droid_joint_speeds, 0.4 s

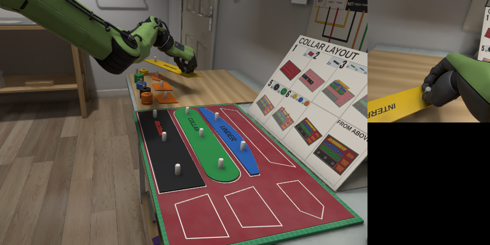R joints 21 46 71 -72 98, 534 -636 99, 42 -16 -90, -17 -98 10, 4, tips 15 38 124, 24 55 125, 6 58 125, -10 44 56. Torso joints 712. Base. Camera -506 -488 397, 88 -13 -45, -12 -99 3

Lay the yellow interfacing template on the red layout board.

[0.04, -0.03, -0.05, 0.02, -0.04, 1.00, 0.000, 0.000, 0.000, 0.000, 0.000, 0.000, 0.000, 0.000, 0.000, 0.000, 0.000, 0.000, 0.000, -0.192, 0.000, 0.000]
